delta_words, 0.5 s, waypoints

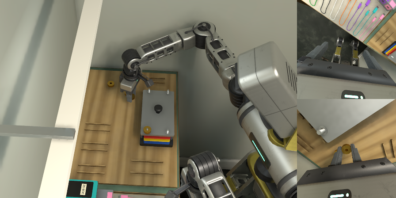R -22 1222 1047, 0 100 0, -36 0 -93, 27. L 164 1028 487, 0 100 0, -31 0 95, 110. Base. Camera 2103, 3 76 65, 100 -4 0

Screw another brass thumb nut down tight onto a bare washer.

R right 28 up 55 away 2 ccw 32 close 26 B500500500
